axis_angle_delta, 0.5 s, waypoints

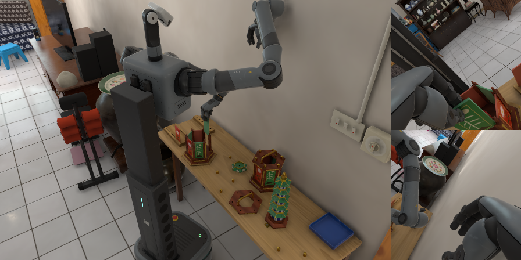R 520 -222 750, 1 -1 -100, 40 92 0, 38, tips 17 20 123, 26 74 125, 6 74 124, -13 40 67. L 406 12 268, -9 4 -99, 95 -30 -10, 0, tips 16 -39 124, 24 -54 125, 6 -55 124, -13 -42 56. Base. Camera -812 -994 1345, 60 54 -59, 65 -76 -4

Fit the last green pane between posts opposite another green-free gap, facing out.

right position: 0.0 0.0 0.0; gripper: 3.8; thumb: 0.0 0.0 0.0; index: 0.0 0.0 0.0; middle: 0.0 -0.1 0.0; ring: 0.0 0.0 0.0
left position: 0.0 0.1 -5.6; rotation: -0.77 -0.63 -0.06 0.1; gripper: 0.0; thumb: 0.3 -1.7 -0.6; index: -0.1 1.0 -0.4; middle: 0.0 0.6 -0.3; ring: 0.0 0.0 0.0
base: 0.0 0.0 0.0
